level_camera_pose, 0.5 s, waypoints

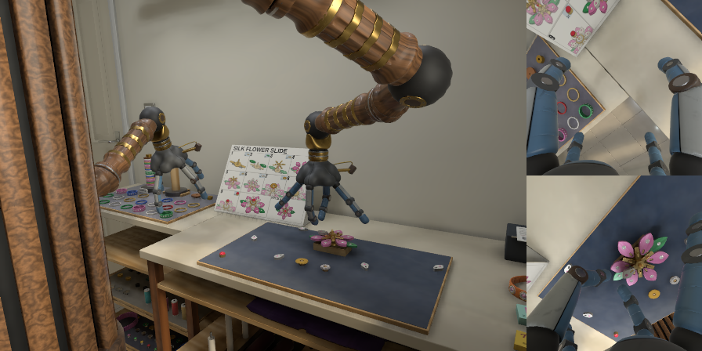R 156 370 1057, -1 100 0, -55 0 -83, 24, tips 0 -21 179, 145 0 158, 0 22 179, -144 0 160. L -309 325 1263, 19 94 29, 83 0 -55, 195, tips 0 110 179, 110 0 179, 0 -110 179, -110 0 179. Base. Camera 470, -1 21 98, 100 4 0
R539593514499600500445500417024t500500500i500500500m500500500r500500500 L423581566519594529583500445195t500500500i500500500m500500500r500500500 B500500500

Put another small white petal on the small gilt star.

R531597541500600500458500409024r498500498
